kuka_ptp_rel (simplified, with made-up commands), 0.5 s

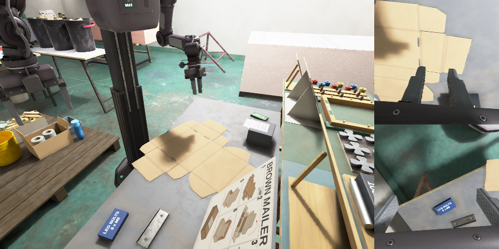R joints -8 115 -21 113 -54 13 114, 346 -468 336, 0 0 -100, 0 100 0, 110. L joints -30 13 0 125 -45 -70 53, 333 179 191, 30 -11 -95, 3 99 -10, 30. Torso joints 939. Base. Camera 951 -505 605, -59 58 -56, 70 71 0

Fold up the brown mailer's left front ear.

R: PTP_REL {A1 0.92, A2 0.34, A3 -0.66, A4 0.96, A5 0.06, A6 -0.27, A7 0.54}
L: PTP_REL {A1 -0.57, A2 -0.09, A3 0.68, A4 0.29, A5 -0.41, A6 0.54, A7 -0.06}
SET_base({forward 0.6, left -0.1, turn_left -0.08})
